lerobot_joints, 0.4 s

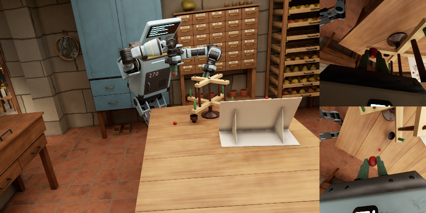R joints 138 28 -94 86 111 -98 137, 514 -134 1150, 1 0 -100, 98 21 1, 22. L joints 114 60 -88 110 -66 65 -43, 472 193 1017, 3 -57 -82, 100 4 0, 22. Torso joints 438. Base. Camera 1866 -1135 1567, -79 50 -36, 56 82 -11
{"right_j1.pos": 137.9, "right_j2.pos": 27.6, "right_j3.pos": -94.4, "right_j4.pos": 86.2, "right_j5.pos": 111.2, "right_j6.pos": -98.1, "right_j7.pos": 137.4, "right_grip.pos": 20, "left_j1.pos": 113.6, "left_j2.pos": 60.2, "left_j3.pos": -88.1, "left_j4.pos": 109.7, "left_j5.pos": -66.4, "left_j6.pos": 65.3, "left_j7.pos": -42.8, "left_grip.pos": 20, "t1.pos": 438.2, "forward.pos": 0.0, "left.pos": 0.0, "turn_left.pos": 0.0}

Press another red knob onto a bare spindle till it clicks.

{"right_j1.pos": 138.0, "right_j2.pos": 27.8, "right_j3.pos": -94.4, "right_j4.pos": 86.6, "right_j5.pos": 111.3, "right_j6.pos": -98.1, "right_j7.pos": 137.6, "right_grip.pos": 0, "left_j1.pos": 113.6, "left_j2.pos": 60.3, "left_j3.pos": -88.1, "left_j4.pos": 110.0, "left_j5.pos": -66.5, "left_j6.pos": 65.3, "left_j7.pos": -42.6, "left_grip.pos": 0, "t1.pos": 438.2, "forward.pos": 46.6, "left.pos": 61.3, "turn_left.pos": 0.0}
